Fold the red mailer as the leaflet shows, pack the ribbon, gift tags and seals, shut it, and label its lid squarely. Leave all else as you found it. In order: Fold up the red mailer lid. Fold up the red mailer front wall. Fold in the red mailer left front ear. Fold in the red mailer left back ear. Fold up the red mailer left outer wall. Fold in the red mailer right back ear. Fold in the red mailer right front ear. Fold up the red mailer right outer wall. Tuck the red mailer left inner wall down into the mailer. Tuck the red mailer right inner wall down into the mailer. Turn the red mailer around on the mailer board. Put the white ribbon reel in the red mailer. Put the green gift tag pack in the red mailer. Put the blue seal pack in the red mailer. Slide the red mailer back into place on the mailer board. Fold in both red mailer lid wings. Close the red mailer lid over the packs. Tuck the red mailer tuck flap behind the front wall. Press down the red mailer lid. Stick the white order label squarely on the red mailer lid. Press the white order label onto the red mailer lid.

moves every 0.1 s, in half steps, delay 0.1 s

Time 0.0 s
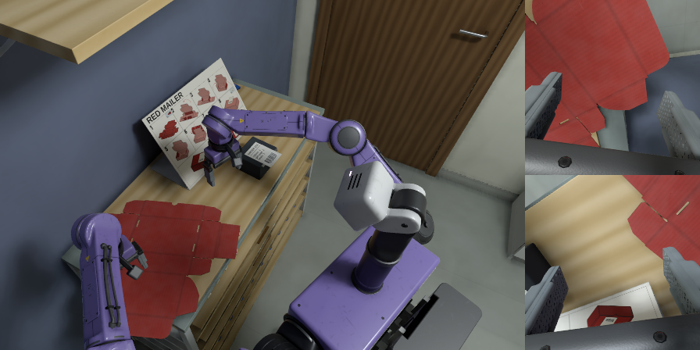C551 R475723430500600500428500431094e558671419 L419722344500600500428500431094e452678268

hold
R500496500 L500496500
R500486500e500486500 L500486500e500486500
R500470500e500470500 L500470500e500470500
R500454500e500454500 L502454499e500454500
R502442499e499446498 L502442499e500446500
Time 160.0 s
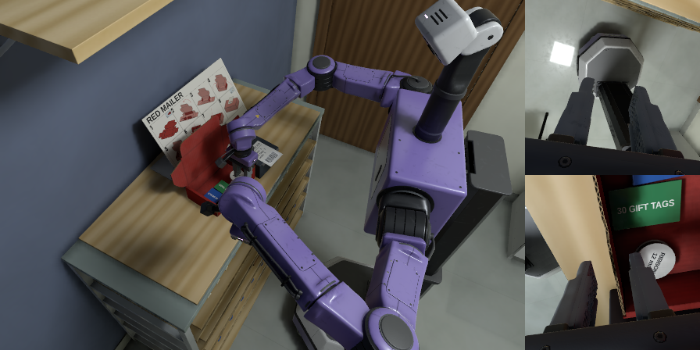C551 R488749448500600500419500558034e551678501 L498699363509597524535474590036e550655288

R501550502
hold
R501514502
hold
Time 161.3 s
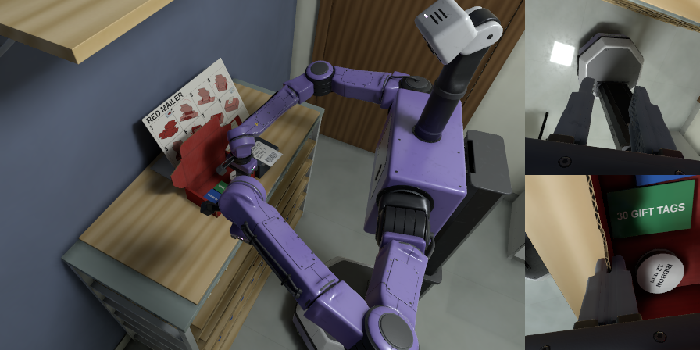C551 R488756445500600500417500556002e550682497 L498699363509597524535474590036e550655288

R510502425500490500500
R511502420500488500500e484514448
R511502420499488498500e488512449
R510502425499490498500
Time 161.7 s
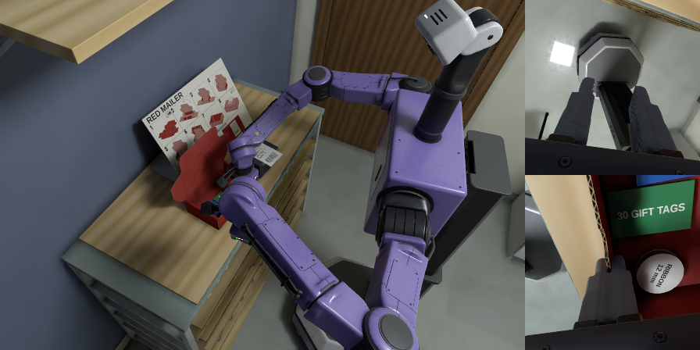C551 R489756434500600500415500552002e548683491 L498699363509597524535474590036e550655288

R508502431500490500500
R508506444500492500500
R505508457
R503512474
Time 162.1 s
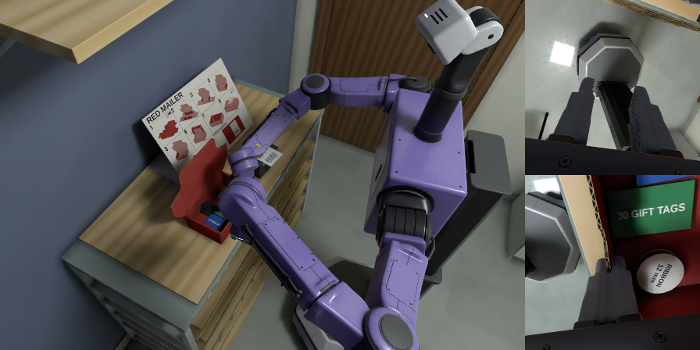C551 R490756422500600500412500547002e545684482 L498699363509597524535474590036e550655288

R503516487499498498530
R502516493
hold
hold
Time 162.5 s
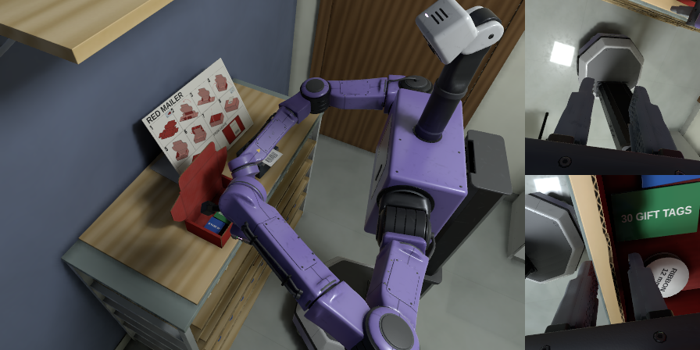C551 R490758419500600500412500547032e545685480 L498699363509597524535474590036e550655288

hold
hold
hold
hold
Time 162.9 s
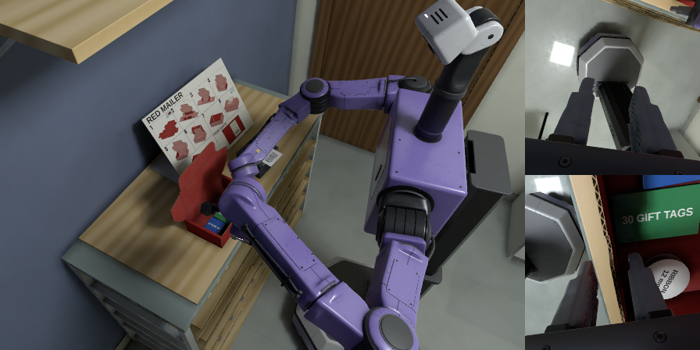C551 R491758419501600500411500547032e545685480 L498699363509597524535474590036e550655288

R500484500 L500458500e497494503
R500468500 L500412500e492486508
R500446500 L501376502e487476514
R501434502499500502504 L494380500499498502500e482472519
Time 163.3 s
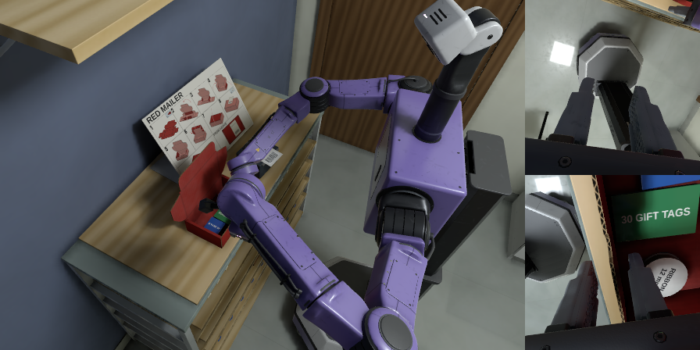C551 R490755419501600500411501547032e545683481 L498690363509597524535474590036e548653289

R501418512497500503500 L446432484496486507500e474490518
R501412525493500504500 L391496465490470517500e467504517
R499412544478500510500 L351546447486462525500e467510515
R498420561465500518500 L336562439483460529500
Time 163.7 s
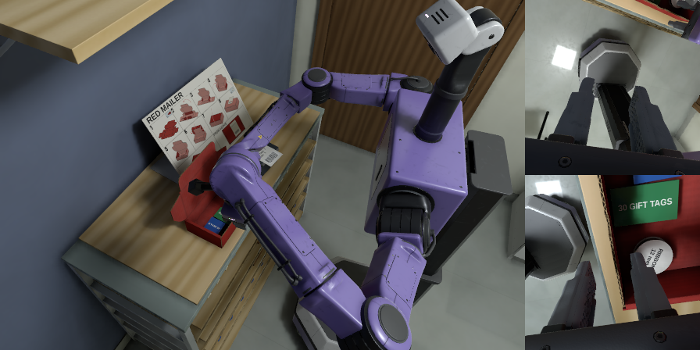C551 R491741422498600497411500547036e546676489 L488680360501598522527479594036e544652292

R500426577454502523500 L335564433482464534500
R503432586451502526500 L338560432479466537500
R503436588451502524500 L341558425476472542500
R499440587452502523500 L339556420475478544500
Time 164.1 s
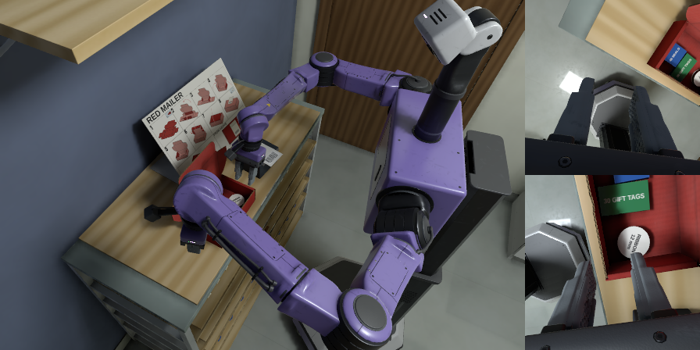C551 R491728434484595472412499547036e559679513 L460691349480597509509492599036e538651297

R489448590458502520500 L334552417472486549500
R480456593465502518500 L333546419469494552500
R468470596478500512500 L331536426464504558500
R460482596489500505500 L327524435459514563500
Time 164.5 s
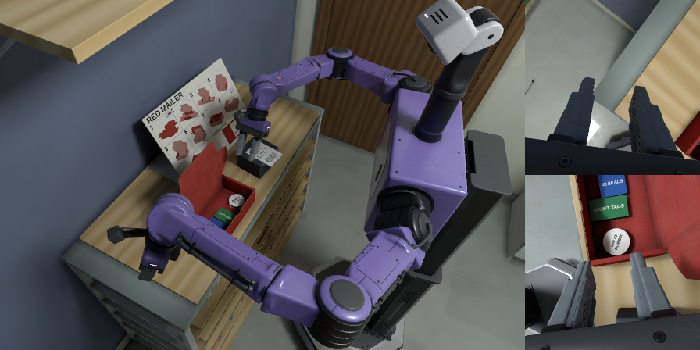C551 R489719450473583451412500548036e573684526 L432700335454588491501510599036e531652302

R450496590 L321508453451532569500
R443510580 L322492480443548572500
R447528550 L339478519437564571500
R460540519 L364468556431576567500
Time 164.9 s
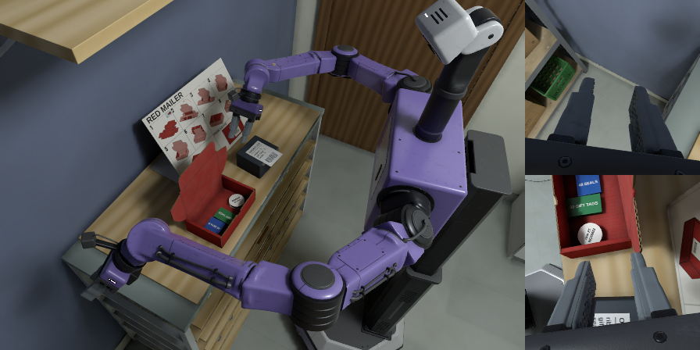C551 R482718464472581448412500548036e573683527 L405701328425564482507535593036e524656309

R479534499 L396458582425582560500
L425450591419584553500
R499504498 L454450591416582548500
L476456594412580543500
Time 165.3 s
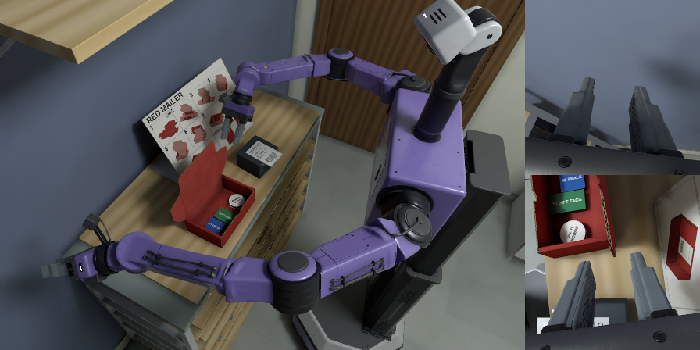C551 R477723466472581448412500548036e570685524 L383693341403525506524579556036e516664318

L498472606414580540500
L518486626415584538500
L537500643417586537500
R500498500 L554506653419590539500
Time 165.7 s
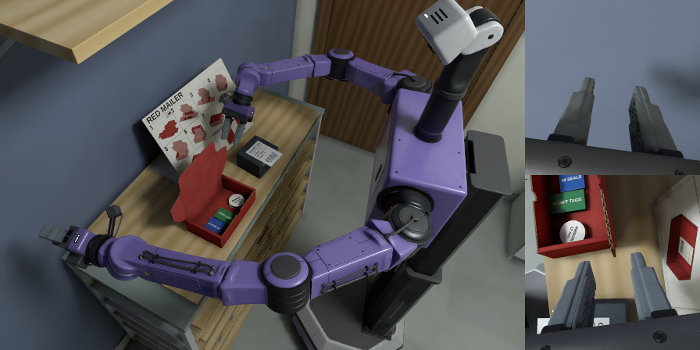C551 R477723466472581449412500548036e570685524 L382689357409515538519598506036e514671320

L569512653421590538500
L581516644422592540500
L591522629422592540500
L599526612424592541500
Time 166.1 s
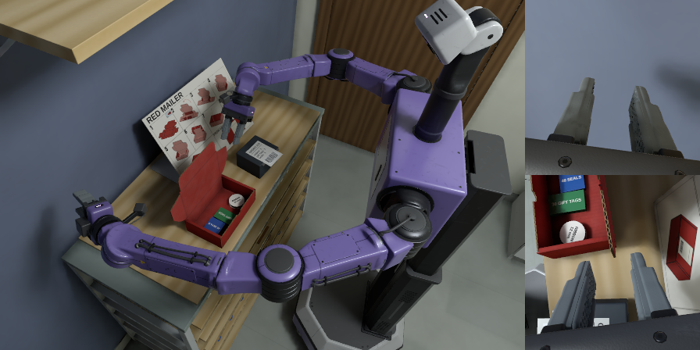C551 R477723466472581449412500548036e570685524 L392690383434523571487590458036e511673327

L604526594424592541500
L605524575427594543500
L606520554429596542500
L603516536431598542500
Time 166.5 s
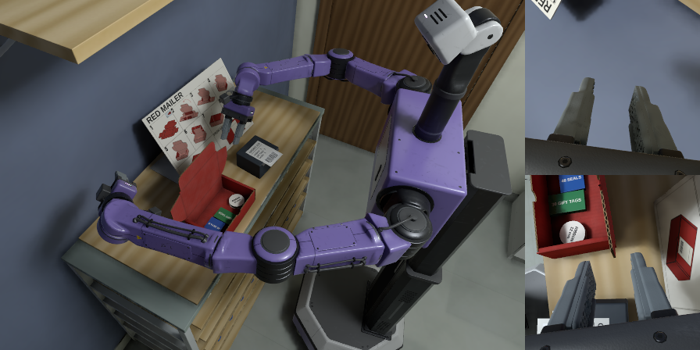C551 R476723466472581449412500548036e570685524 L411695401472549583434553446036e509668338

L598510519432598541500
L592502504434600541500
L584492488434600539500
L576480475435602536500
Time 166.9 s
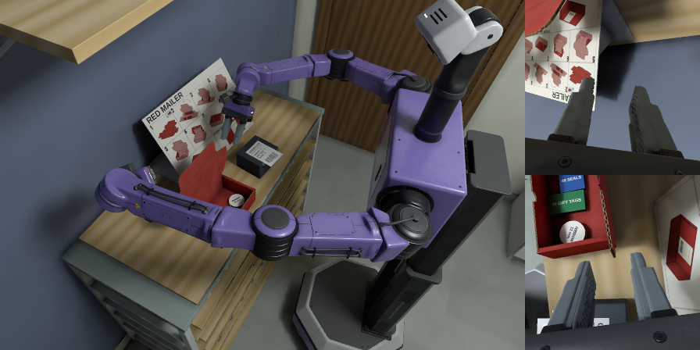C551 R476723466472581449412500548036e570685524 L427696404500575566403517481036e508662347

L567468463435602534500
L557466458438598529500
L539506467454570521500
L520558482
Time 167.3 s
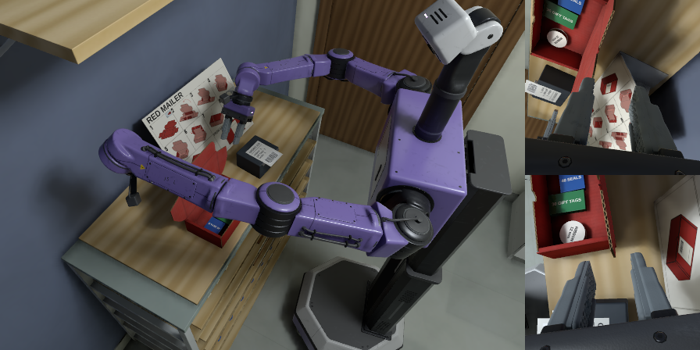C551 R477723466472581449412500548036e570685524 L438691399511595531407499536036e510655354

L507600494
L501614498e491542461
L500602500500502500500
L503582503
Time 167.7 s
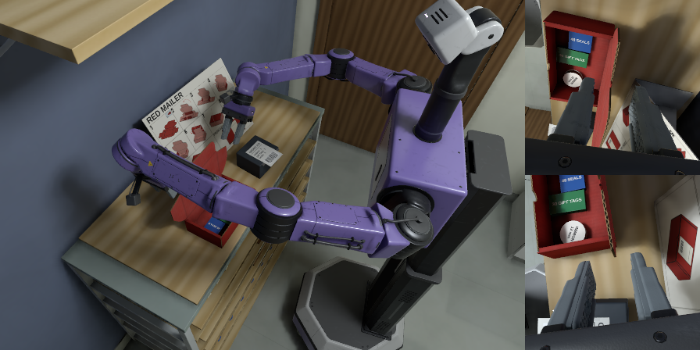C551 R477723466472581449412500548036e570685524 L440705397511597523411500545036e509658349

L503548503
L502522501
hold
hold
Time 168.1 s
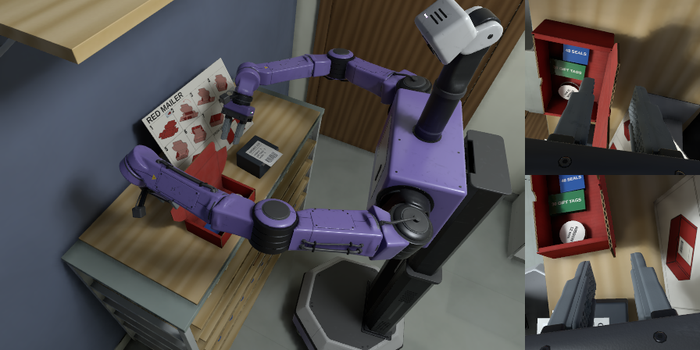C551 R477723466472581449412500548036e570685524 L440716398511597523411500546036e508663346

hold
R490516492498492499500 L504532507499498496500
R481532482496486495500 L506560515496496495500
R478548473496486495500 L509580518496496495500
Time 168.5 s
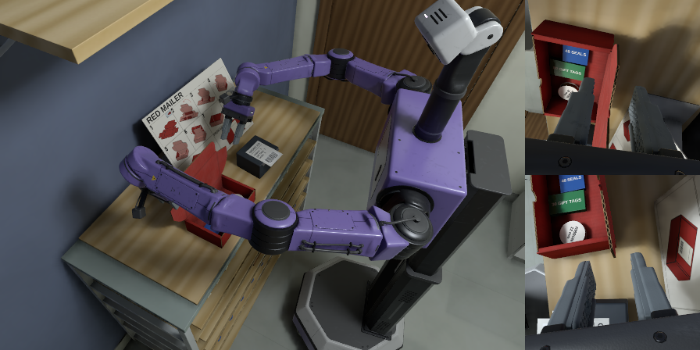C551 R476724466473581448411501546036e568685522 L440718398512597523411500545036e508665347

R479550468499492496480 L505572517499496496480
R487540475 L505552511
R495524483500500500481 L506530507500500500473
R500510492
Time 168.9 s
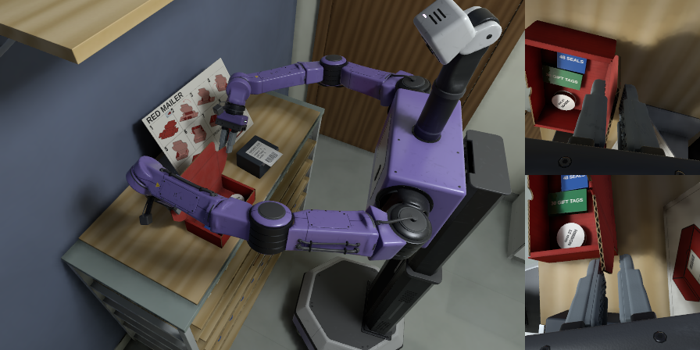C551 R472732461478581446409503542004e564688518 L441730401514597522410503543007e507668349

hold
hold
R496506495499502498500 L502508506500498500500
R502506493500514500500e510514508 L505508505500486500500
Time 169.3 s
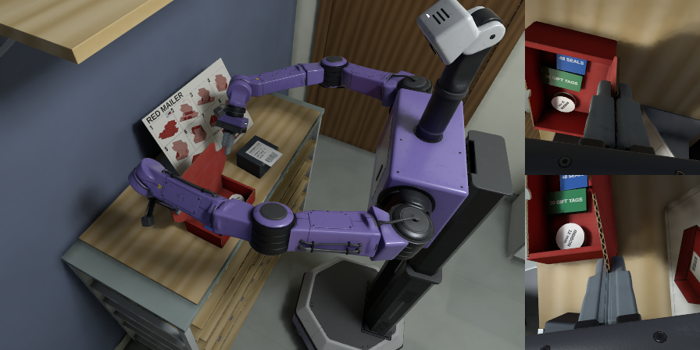C551 R473732461477581446409502542002e564688518 L442730400513597522410503543006e507668349

R509506489500534500500 L509508502500470500500e502492462
R518508481502562501500 L515508502501444502500e509482435
R526508472503584503500 L521508501501422504500
R527510464504600505500e529516521 L527508501504406507500
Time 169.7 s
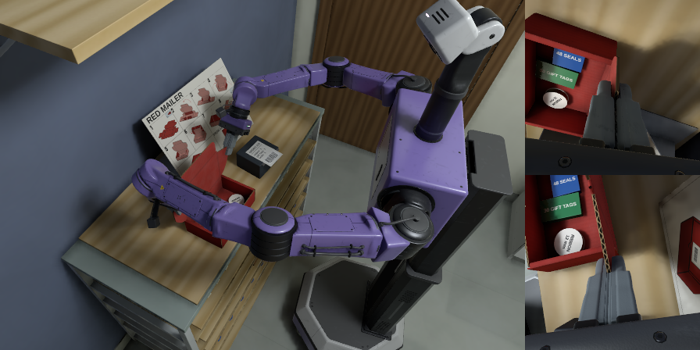C551 R475732459465581453421501562002e570690523 L443730400507597524403501523006e509665339

R528512457505608509500e504516499 L532510502506398509500
R524514450502612514500e471518469 L535512505511394509500
R517516448501614518500e440510440 L535512507515394510500
R510518445498612523500e418504411 L535514507522394513500
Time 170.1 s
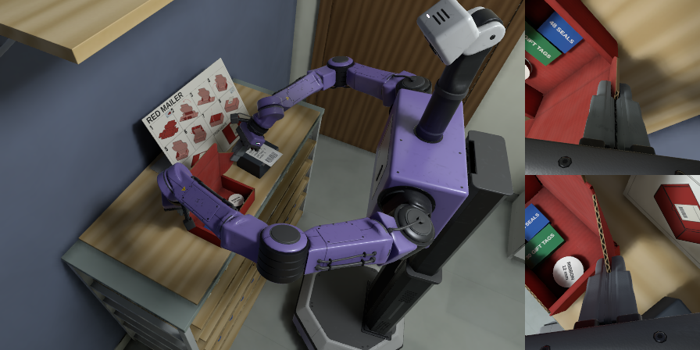C551 R480732454441579482466496594002e571692523 L448730400488596526404496471006e513659329

R504520447497610528500e407496387 L533516508526398513500
R499520451494602531500e411492373 L531516508529404515500e520448497
R498520455494590533500e425492371 L527516507531414514500e514458506
R504522468499562535500 L523518500531440521500
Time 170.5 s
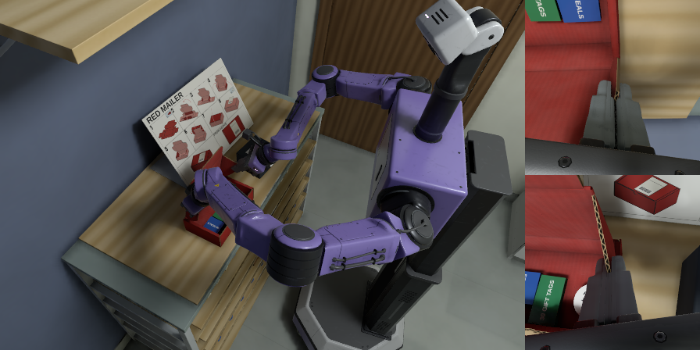C551 R481735444431566530538498592002e553691501 L454732401461589524444497417006e518647325

R511526478508532537500 L521522494529470529500
R516528491518504536500 L522524490522496535500
R518526497524492533500 L520524488516510537500
R515522502526484526500 L516520489509518535500
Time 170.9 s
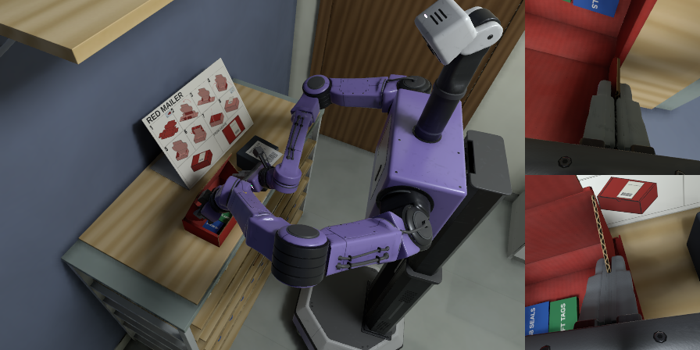C551 R483739440425548546554504584002e549691492 L458735400442576528460503409006e520650318

R514518505526480518500 L511516489503522532516
R510512506519482509500 L508510492499518521500
hold
hold
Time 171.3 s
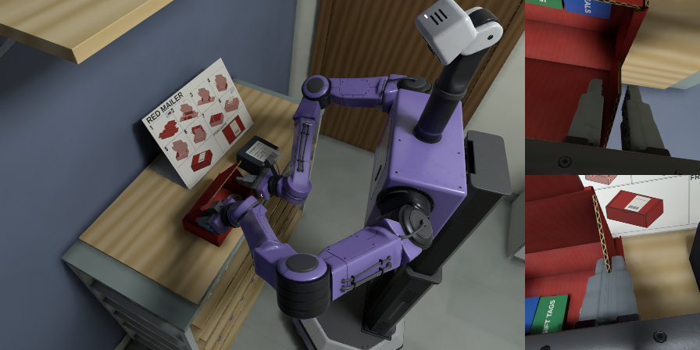C551 R485742441416533543545498589002e549690492 L459738398434565536450498413022e521657312

L502498499
L512488492
L524472483500502500500
L522444459498504501500
